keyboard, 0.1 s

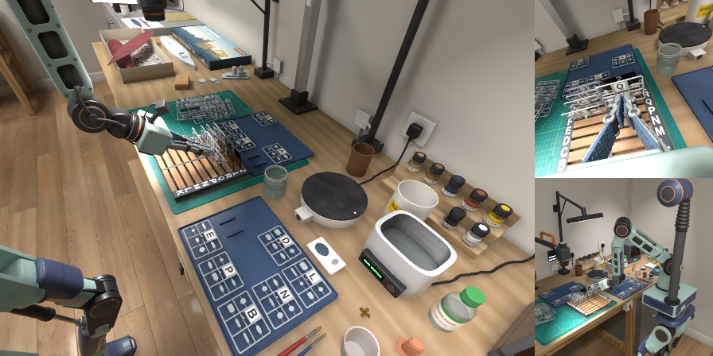R -152 457 595, 68 60 42, 52 1 -85, 2. Base. Camera 1338, 4 68 73, 100 -6 0

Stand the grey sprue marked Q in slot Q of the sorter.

> a1 f5 w1 i1 l2 x2
